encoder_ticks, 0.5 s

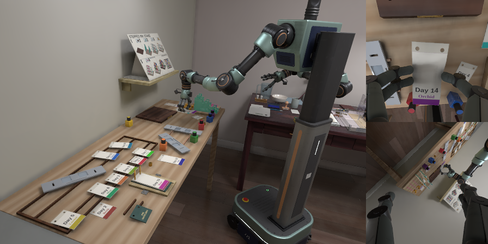R joints -30 13 139 61 -72 -90, 331 -74 251, 36 79 -50, -34 61 72, 126, tips 0 -75 146, 12 74 147, -12 74 147. L joints 15 33 75 32 -92 112, 480 474 84, 0 0 -100, 50 -87 0, 49, tips 0 35 133, 12 -31 131, -12 -32 131. Torso joints 833. Base. Camera -761 1262 615, 78 -49 -39, -51 -86 5
1709,2195,3631,2738,1230,1028,126,0,-75,146,12,74,147,-12,74,147,2216,2426,2906,2411,996,3323,49,0,35,133,12,-31,131,-12,-32,131,833,0,0,2048

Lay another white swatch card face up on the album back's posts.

1714,2185,3629,2732,1221,1026,126,0,-75,146,12,74,147,-12,74,147,2221,2424,2895,2408,999,3317,45,0,33,132,12,-30,130,-12,-30,130,833,19,15,2092
